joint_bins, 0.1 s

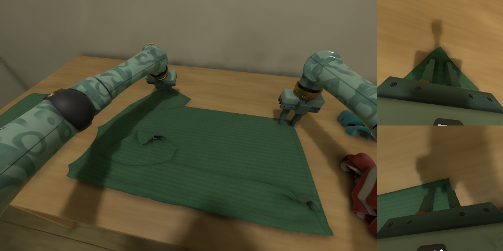R joints 89 22 -69 49 106 -112 61, 672 -246 814, 0 0 -100, -1 -100 0, 30. L joints 85 19 -63 46 72 -79 51, 771 238 817, 47 3 -88, 6 -100 -1, 27. Torso joints 214. Base. Head 12 48. Camera 198 16 1245, 66 14 -74, 21 -98 0

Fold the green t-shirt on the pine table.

128 127 129 126 128 129 127 46 128 128 128 127 129 128 127 40 128 128 128 128 128 128
